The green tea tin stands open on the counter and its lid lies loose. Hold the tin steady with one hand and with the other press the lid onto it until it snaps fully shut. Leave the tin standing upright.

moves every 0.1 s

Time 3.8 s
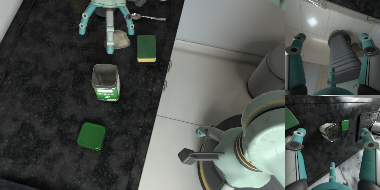C566 R475665369491585447423461449142t500418647i571541647m429541647e542642419 L538635273500600500449500586142t500582647i571459647m429459647e587589223

R497504474496504495500t500502500i498499500m502499500
R492511450493508490500t500511500i491495500m509495500
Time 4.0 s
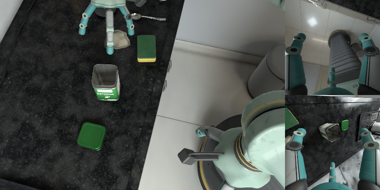C566 R474666368491584447423461450142t500419647i570541647m430541647e542643419 L538635273500600500449500586142t500582647i571459647m429459647e587589223

R489524433491511487500t500512500i490494500m510494500e473536451
R489531437491511487500t500510500i491495500m509495500
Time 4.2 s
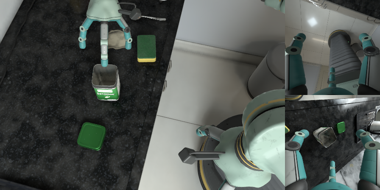C566 R472669357495582443417465457129t500428647i563536647m437536647e537648411 L538635273500600500449500586142t500582647i571459647m429459647e587589223

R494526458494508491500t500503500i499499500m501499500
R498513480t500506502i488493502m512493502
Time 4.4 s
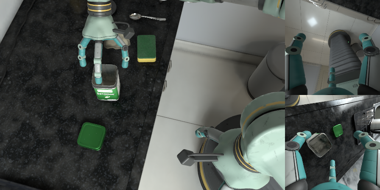C566 R470675347497579439412469464122t500431647i560535647m440535647e535654404 L538635272500600500449500586142t500582647i571459647m429459647e587589223

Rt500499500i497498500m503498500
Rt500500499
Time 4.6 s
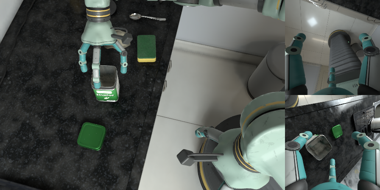C566 R470676346497579439411470465112t500433648i554531648m446531648e534655403 L538635273500600500449500586142t500582647i571459647m429459647e587589223

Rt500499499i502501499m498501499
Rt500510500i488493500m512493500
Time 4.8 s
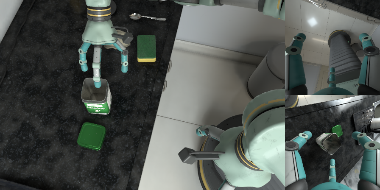C566 R470676346497579439411470465115t500432647i556532647m444532647e534655403 L538634273500600500449500586142t500582647i571459647m429459647e587589223

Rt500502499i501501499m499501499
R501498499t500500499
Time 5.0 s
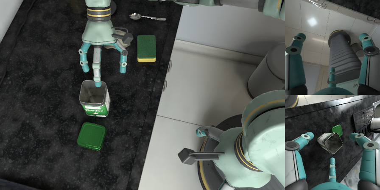C566 R470676346497579439411470465104t500437647i551529648m449529648e534655403 L538635273500600500449500586142t500582647i571459647m429459647e587589223

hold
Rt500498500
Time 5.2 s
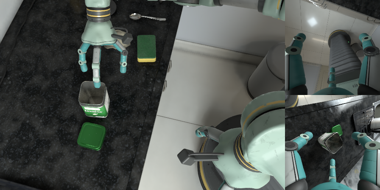C566 R470676346497579439411470465113t500435646i556532647m444532647e534655403 L538635273500600500449500586142t500582647i571459647m429459647e587589223

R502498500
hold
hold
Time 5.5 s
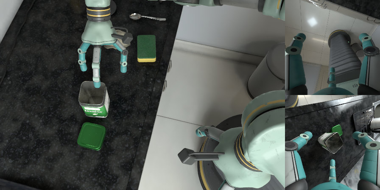C566 R470676346497579439411470465116t500434646i557533646m443533646e534655403 L538635273500600500449500586142t500582647i571459647m429459647e587589223

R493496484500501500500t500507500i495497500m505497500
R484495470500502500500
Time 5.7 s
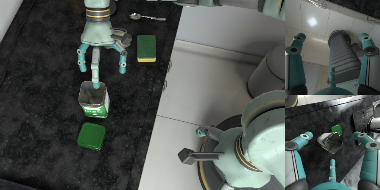C566 R469675344497579439411470466110t500437646i555532646m445532646e534655402 L538635273500600500449500586142t500582647i571459647m429459647e587589223

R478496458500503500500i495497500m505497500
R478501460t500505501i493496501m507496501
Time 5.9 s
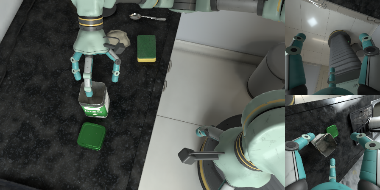C566 R464675337496579439411470467104t500440646i552530646m448530646e530654396 L538635273500600500449500586142t500582647i571459647m429459647e587589223

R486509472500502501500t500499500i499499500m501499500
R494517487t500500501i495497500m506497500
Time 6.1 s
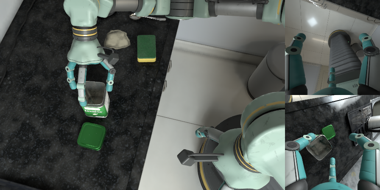C566 R461677332495579439410470468100t500441647i549529647m451529647e527654390 L538635272500600500449500586142t500582647i571459647m429459647e587589223

R500525498t500499500i502501500m498501500
R502528501
